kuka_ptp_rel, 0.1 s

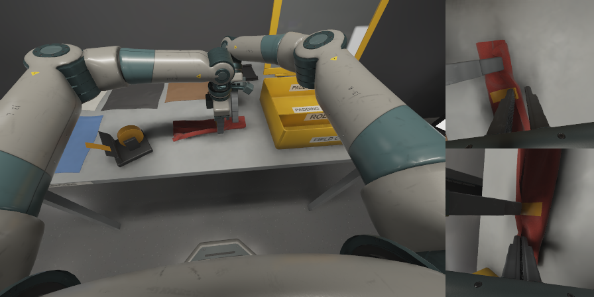R joints 91 8 -116 46 -48 105 -55, 621 -107 884, -64 0 -77, 77 -1 -64, 2. L joints 89 11 -95 96 -96 84 -4, 583 -43 885, 9 0 -100, -100 0 -9, 22. Torso joints 671. Base. Head -6 54. Camera 130 -7 1385, 58 -6 -82, -10 -100 0

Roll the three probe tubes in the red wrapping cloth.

R: GRIP(0.0)
L: PTP_REL {A1 -0.16, A2 -0.01, A3 -0.11, A4 0.27, A5 -0.20, A6 -0.08, A7 0.31}
